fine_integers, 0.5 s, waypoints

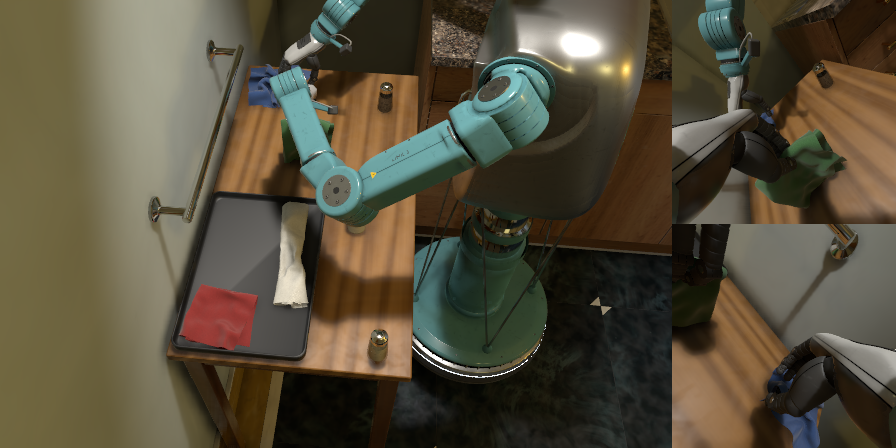R 579 -110 92, 0 0 -100, 89 45 0, 32, tips 15 24 124, 21 70 125, 4 70 125. L 494 53 125, 0 0 -100, -26 97 0, 0, tips 16 -41 123, 21 -56 125, 4 -55 125. Base. Camera 83 983 1107, 20 -56 -81, -94 -34 0
57889,-11041,9223,-16464,-26735,-1,3155,1538,2356,12435,2116,7000,12529,417,7021,12516,49421,5337,12513,-4145,31120,59,0,1583,-4065,12295,2090,-5559,12472,419,-5459,12458,0,0,0

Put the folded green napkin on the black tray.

57940,-11011,9187,-16468,-26738,4,3083,1555,2340,12434,2111,6966,12526,419,7030,12513,48262,6215,15225,-4574,31100,91,0,1785,-6275,11390,2013,-3843,11824,449,-4719,12154,21,3,-5
